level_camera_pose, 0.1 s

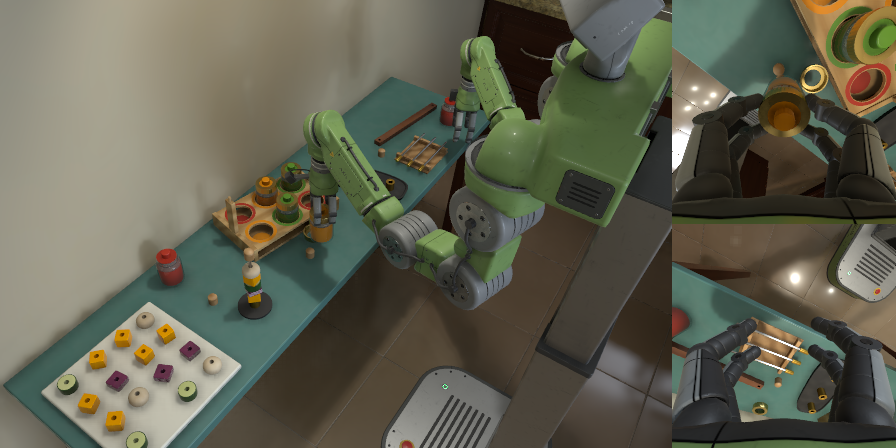R 401 990 1409, 1 100 0, -13 0 -99, 60, tips 18 -38 147, 18 38 147, -18 38 147, -18 -38 146. L -7 985 1038, -1 100 0, -12 -1 99, 42, tips 20 29 145, 18 -29 145, -18 -25 144, -18 25 145. Base. Camera 1131, 2 70 71, 100 -3 0
R600748602501600500487500401060t500500500i500500500m500500500r500500500 L498746509499600500488499599042t500500500i500500500m500500500r500500500 B500500500

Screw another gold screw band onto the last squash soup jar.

R600748603501600500487500401060t500499500i500501500 L481743511499600500466500594027t498466486i500547476m500543477r500457476
